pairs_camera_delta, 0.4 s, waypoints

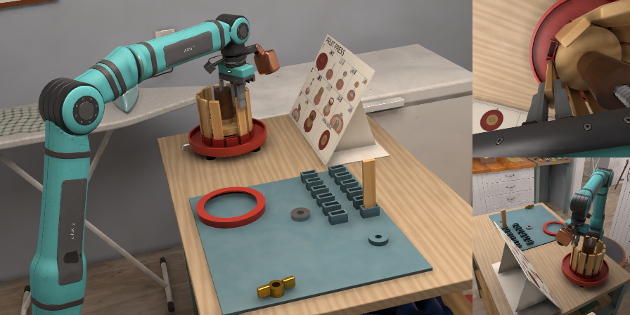R 10 -163 1863, 11 90 43, -66 -26 70, 10. Base. Camera 820, -11 -90 -43

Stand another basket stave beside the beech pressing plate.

position x=-1 y=-1 z=-1 rotation rx=+0.3 ry=-0.4 rz=-0.4 grip=+15
